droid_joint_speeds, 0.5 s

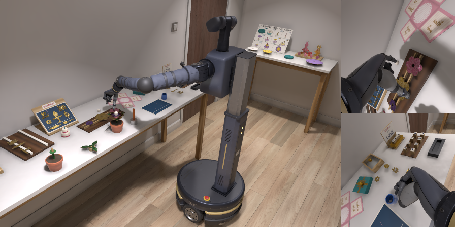R joints 19 16 -53 128 -20 -106 140, 466 -61 109, 64 45 -62, 33 -89 -30, 0, tips 21 44 81, 18 48 125, 7 44 75, -10 40 66, -22 39 59. L joints 78 65 -95 85 61 -45 8, 607 451 78, 1 36 -93, -94 31 11, 72, tips 15 12 123, 15 -105 123, 6 -44 74, -10 -40 66, -21 -39 59. Torso joints 699. Base. Camera -756 1600 1005, 52 -70 -49, -79 -61 4

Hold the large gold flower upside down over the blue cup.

[0.00, 0.00, 0.00, 0.00, 0.00, 0.00, 0.00, 1.00, 0.000, 0.000, 0.000, 0.000, 0.000, 0.000, 0.000, 0.000, 0.000, 0.000, 0.000, 0.000, 0.000, 0.000, 0.000, -0.08, -0.19, 0.05, -0.15, -0.64, -0.61, 1.07, 0.25, 0.000, 0.000, 0.000, 0.000, 0.000, 0.000, 0.000, 0.000, 0.000, 0.000, 0.000, 0.000, 0.000, 0.000, 0.000, 0.000, 0.000, 0.000, 0.000]
